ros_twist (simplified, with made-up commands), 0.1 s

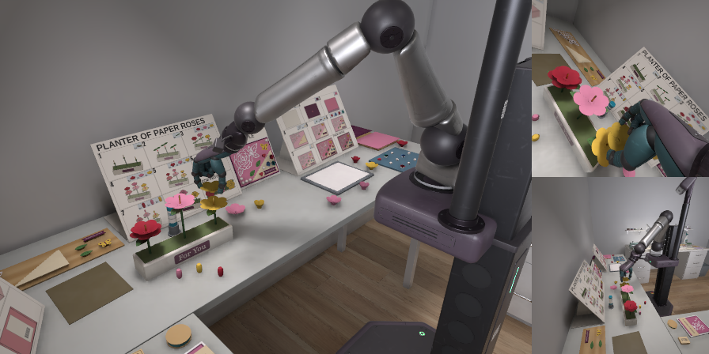R 490 412 179, 5 1 -100, 92 39 5, 32, tips 15 14 125, 15 77 126, 7 43 71, -10 41 63, -21 40 57. Base. Camera -281 906 645, 67 -60 -44, -68 -74 -2

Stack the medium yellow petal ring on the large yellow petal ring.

twist: {linear: {x: 0.000, y: 0.000, z: 0.000}, angular: {x: 0.00, y: 0.00, z: 0.00}}
gripper: {position: 0.028}
thumb: {thumb_x: 0.000, thumb_y: 0.000, thumb_z: 0.000}
index: {index_x: 0.000, index_y: 0.000, index_z: 0.000}
middle: {middle_x: 0.000, middle_y: 0.000, middle_z: 0.000}
ring: {ring_x: 0.000, ring_y: 0.000, ring_z: 0.000}
little: {little_x: 0.000, little_y: 0.000, little_z: 0.000}
cmd_vel: {linear: {x: 0.000, y: 0.000}, angular: {z: 0.00}}
